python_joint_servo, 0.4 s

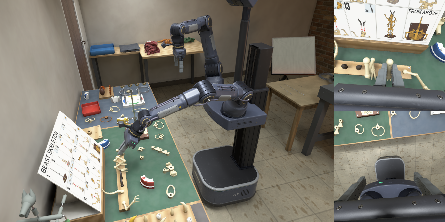R joints -48 21 -7 80 -13 93 42, 377 -16 377, 0 0 -100, 0 -100 0, 110. L joints 19 62 14 44 -33 32 -2, 788 365 109, 65 2 -76, 3 -100 0, 10. Torso joints 487. Base. Camera 704 1265 849, -16 -85 -51, -98 21 -5
right.servo_j([-0.829, 0.368, -0.117, 1.389, -0.221, 1.620, 0.731])
right.gripper.move(0.110)
left.servo_j([0.327, 1.089, 0.251, 0.765, -0.578, 0.567, -0.028])
left.gripper.move(0.010)
torso.move(0.487)
base.move(0.000, 0.000, 0.000)

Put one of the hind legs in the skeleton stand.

right.servo_j([-0.830, 0.367, -0.116, 1.390, -0.221, 1.620, 0.731])
left.servo_j([0.274, 0.938, 0.227, 0.870, -0.571, 0.623, 0.030])
left.gripper.move(0.000)
